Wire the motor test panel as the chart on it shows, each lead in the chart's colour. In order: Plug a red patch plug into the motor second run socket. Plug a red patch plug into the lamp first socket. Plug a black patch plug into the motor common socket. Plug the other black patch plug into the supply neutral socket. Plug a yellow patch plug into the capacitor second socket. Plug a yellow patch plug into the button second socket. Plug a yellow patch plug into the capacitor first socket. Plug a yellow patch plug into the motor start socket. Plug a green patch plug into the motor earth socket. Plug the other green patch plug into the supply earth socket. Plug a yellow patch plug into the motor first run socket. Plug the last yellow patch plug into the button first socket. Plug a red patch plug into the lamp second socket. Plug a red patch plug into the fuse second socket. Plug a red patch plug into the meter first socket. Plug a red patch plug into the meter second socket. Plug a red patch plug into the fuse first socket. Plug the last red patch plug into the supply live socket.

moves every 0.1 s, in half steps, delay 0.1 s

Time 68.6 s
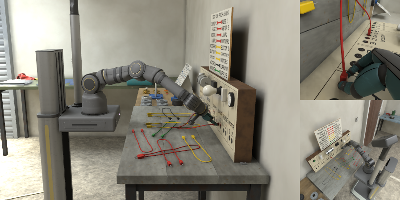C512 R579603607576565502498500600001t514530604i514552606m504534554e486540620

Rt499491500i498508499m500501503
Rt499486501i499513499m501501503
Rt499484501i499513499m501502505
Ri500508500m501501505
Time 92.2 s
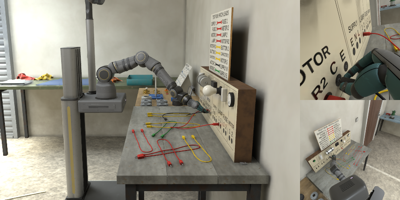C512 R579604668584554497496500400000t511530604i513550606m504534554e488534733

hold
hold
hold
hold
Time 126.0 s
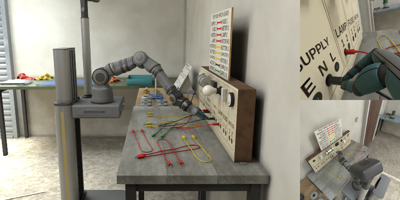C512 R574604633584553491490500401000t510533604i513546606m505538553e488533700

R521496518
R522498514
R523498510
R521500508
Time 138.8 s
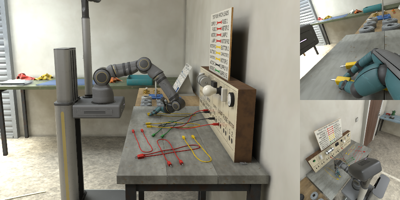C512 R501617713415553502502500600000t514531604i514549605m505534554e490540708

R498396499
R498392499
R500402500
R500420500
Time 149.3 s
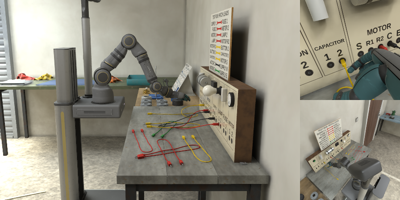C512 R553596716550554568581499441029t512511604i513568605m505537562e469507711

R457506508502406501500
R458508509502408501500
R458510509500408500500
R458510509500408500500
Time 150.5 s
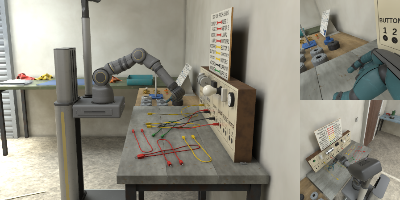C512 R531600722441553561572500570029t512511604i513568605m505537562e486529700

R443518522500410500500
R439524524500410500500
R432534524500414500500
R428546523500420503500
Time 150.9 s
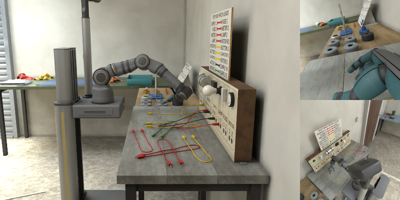C512 R521603725419554523527500596029t512511604i513568605m505537562e490539706

R430556517500440503500
R440562510
R459548504500482500500
R476532502
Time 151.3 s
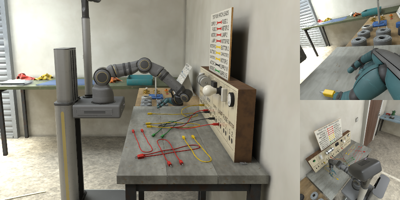C512 R511611726415553498497500600029t512511604i513568605m505537562e491543712

hold
R496504499
hold
hold
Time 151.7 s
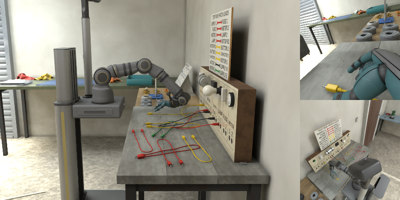C512 R509614727415553496495500600029t512511604i513568605m505537562e491544713

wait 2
R488502499t500506500i500495500
R474506498i500490500
R460516497i500495500
R454526498t500504500i500494500
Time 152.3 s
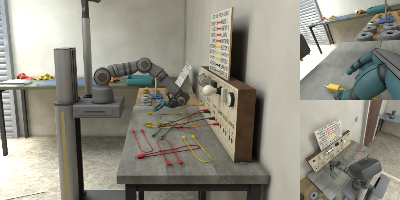C512 R507615726415553496495500600021t512515604i513561605m505537562e491543713

R458536499t500504500
R468538499t500504500
R481530498i500495499
Rt501511498i502488497m500500498
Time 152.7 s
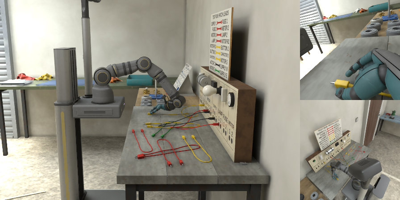C512 R501620726415553496495500600014t513520605i513557605m505537562e490542714

Rt500501500i500501500m500500501
Rm500500501
hold
Rt498496501
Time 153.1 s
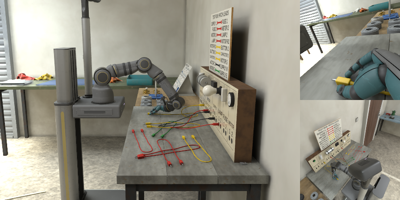C512 R500621726415553496495500600011t514522604i513556605m505537562e490542714

Rt499501500i500499500
Rt499504500i500497500
Rt499505500
Ri500496500
Rt499505500i500496500
Rt499505500i500496500
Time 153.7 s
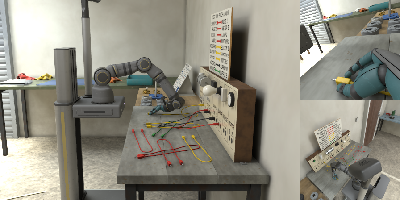C512 R500621726415553496495500600006t514526605i513553605m505537562e490542714

Rt499505500i500495500
Rt499502500i500497500
Rt500512496i502489496m500500499
Rt501523489i504478489m500500497
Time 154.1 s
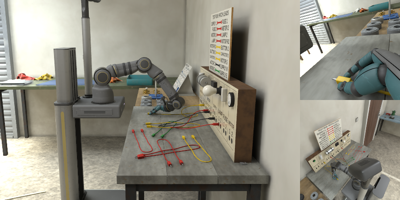C512 R500621726415553496495500600002t514529605i513551606m505537562e490542714

Rt503531483i506471483
Rm500500497
Rt503530484i506471484m500500497
hold
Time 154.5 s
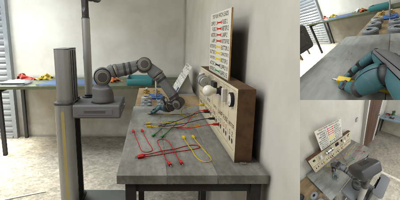C512 R500621726415553496495500600000t514531604i513549605m505537559e490542714

Rm500500497
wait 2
Rm499497498
Rm499497498
hold
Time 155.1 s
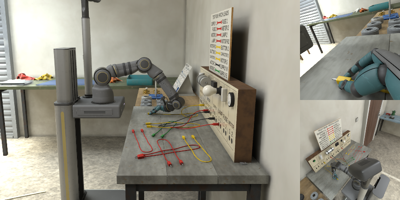C512 R500621726415553496495500600000t514531604i513549605m505535555e490542714

hold
hold
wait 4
R507478500500502500500
R516456502500508500500
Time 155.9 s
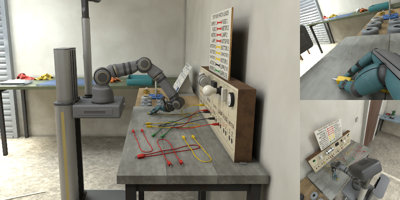C512 R500621726415553496495500600000t514531604i513549605m505534554e490542714

R533438502500528500500
R549432502500552500500
R559440502500572500500
R563448502500582500500
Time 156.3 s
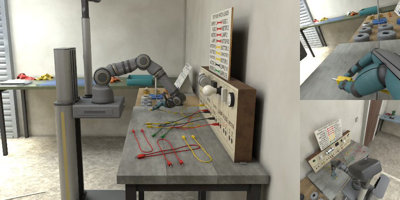C512 R506612727416553512515500599000t514531604i513549605m505534554e489536711

R562460501500586500500
R559466502500588500500
R557472500500588500500
R554474501501590498500
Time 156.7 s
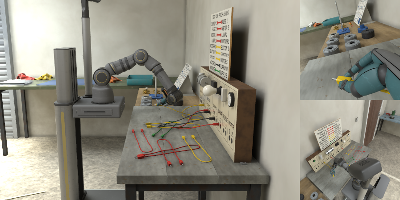C512 R515606729430553547556500583000t514531604i513549605m505534554e485528706

R550478503501590498500
R548480503501590498500
R545482504500588500500
R545482504500588500500
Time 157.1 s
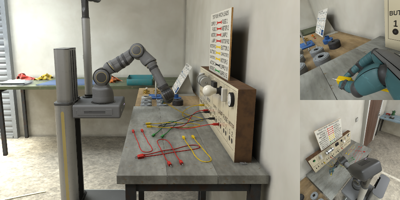C512 R524603731458553574587499550000t514532604i513549605m505534554e480519705

R544482505500588500500
R542482507500588500500
R541484508500588500500
R541484508499588502500
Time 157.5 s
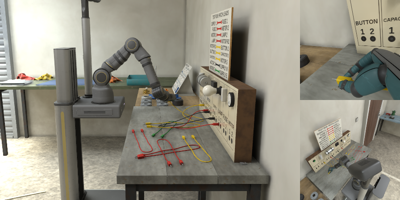C512 R532600732495553584600499507000t514532604i513549605m505534554e473511706

R540484510499590502500
R540484510500590503500
R542486511502590501500
R543488512500590500500
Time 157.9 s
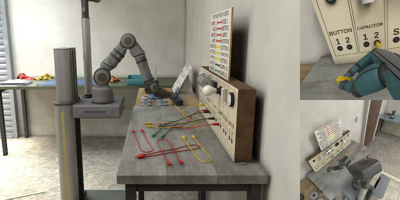C512 R540598734532553578593500462000t514532604i513549605m505534554e466505712

R548488513500590500500
R549488514499590502500e478506586
R552490517500590500500
R556492519500590500500
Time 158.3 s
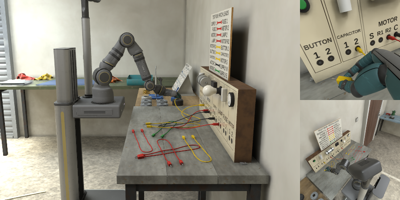C512 R548596735563554556566500425000t514532604i513549605m505534554e463505723

R563496522500590500500
R569500524502590501500
R579510524502588501500
R584522525502584501500
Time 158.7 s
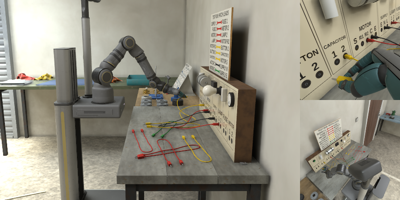C512 R559596737582553522527499404000t514532604i513549605m505534554e465513735

R581538518502564504500
R573546510502542504500
R556542502
R541532498
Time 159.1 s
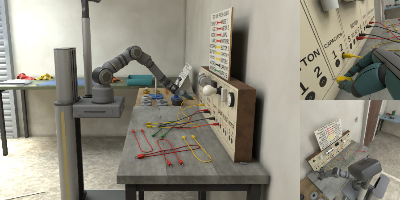C512 R569601739584554500500500400000t514532604i513549605m505534554e473525740

R524520498
hold
hold
hold
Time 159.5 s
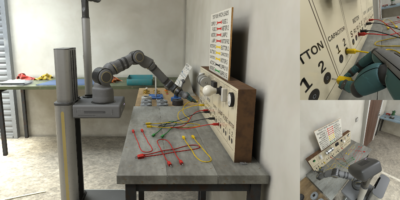C512 R573604739584554498498500400000t514532604i513549605m505534554e477532740

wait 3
R500498497
hold
hold
R505496496
R510496497
R514496498
R516498499
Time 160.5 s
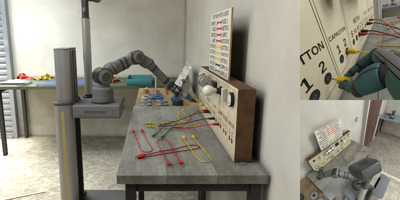C512 R574604738584554499498500400000t514532604i513549605m505534554e478533740

R516498499
R517500498
R518498499
R520498500
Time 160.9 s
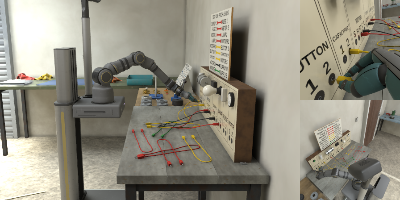C512 R576604739584554498498500400000t514532604i513549605m505534554e479534739

R522498501
R526500502
R525500504
R525500504
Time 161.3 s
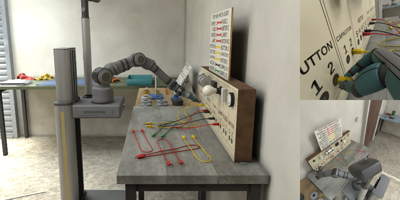C512 R578603739584555498498500400000t513532604i513550605m505534554e480536739

R523500502
hold
hold
hold
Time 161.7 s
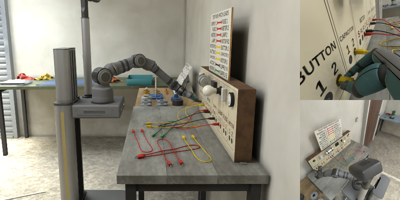C512 R580603739584555498497500400000t511533603i513550605m505534554e481538739

hold
R503500500
R498500496
R496500495
hold
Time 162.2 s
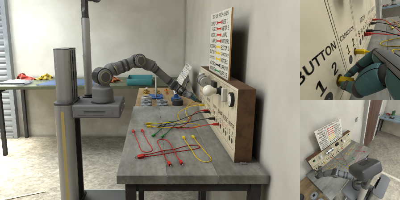C512 R580603739584554498498500400000t511532603i513550605m505534554e480537739

hold
R500498497
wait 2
Rt503515494i503484494
Rt501500500i500499500
Rt500499500i500501500
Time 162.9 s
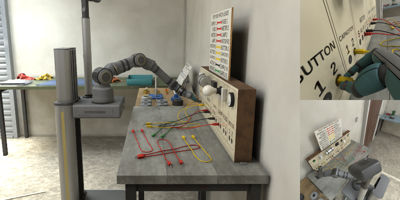C512 R579604739584554498498500400000t512531604i514551606m505534554e480536739

Rt500499500i499501500
Rt500499499i499502499
Rt500498499i499502499
Rt501490500i500508500m500500502
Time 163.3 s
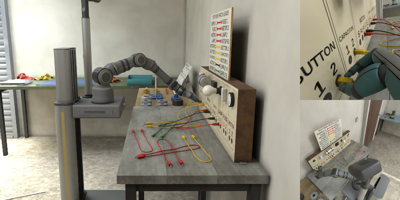C512 R579603738584554499498500400002t512529604i513553605m505534554e480536739

Rt501485500i500513500m500501504
Rt501485501i500513500
Ri500508500m501502506
hold
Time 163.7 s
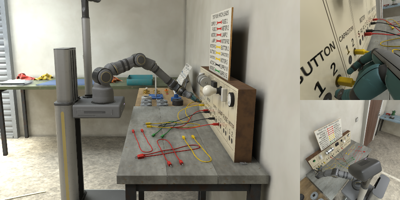C512 R579603738584554499498500400023t513514604i513566605m505535557e480536739

hold
Rm500501502
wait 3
R490492497
R469482494
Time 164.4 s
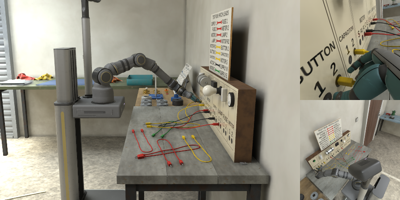C512 R579603738584554499498500400028t513511605i513568605m505537562e480536739

R441468486501498506500
R413458470501496518500
R398456453500494533500
R396462439499494544500
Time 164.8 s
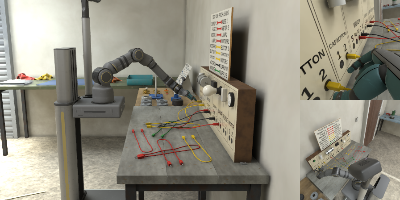C512 R569598736581559500500500400028t513511605i513568605m505537562e474524737

R403472430500492550500
R412482427498492553500
R422488427499492554500
R430494427496492555500
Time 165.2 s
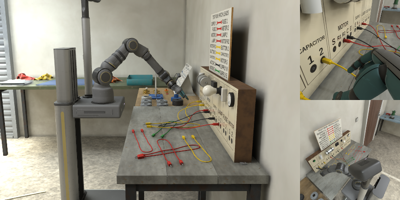C512 R555596725563578502504500400028t513511605i513568605m505537562e467510727

R437496428496492555500
R443500430496490555500
R444500431496490555500
R446502432496490555500
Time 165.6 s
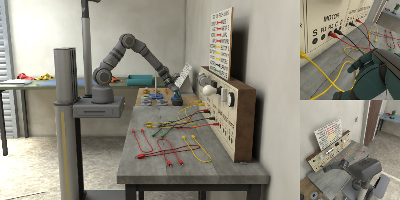C512 R546596716542591503508500400028t513511605i513568605m505537562e465506721

R449504432495492554500
R449504432495492554500
R449506432494492555500
R449506432494490555500
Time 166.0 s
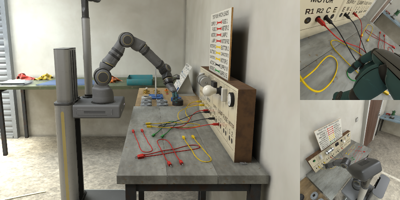C512 R536597705513599502513500401028t513511605i513568605m505537562e464504714

R449508432492490554500
R448508429492490554500
R444510428490492553500
R440512423490492553500
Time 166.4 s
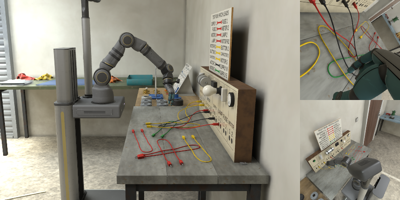C512 R528598695485599497518500402028t513511605i513568605m505537562e465504710

R434518418490492553500
R428524413490490553500
R421534408488492549500e518512486
R414546408490494540500e515512486
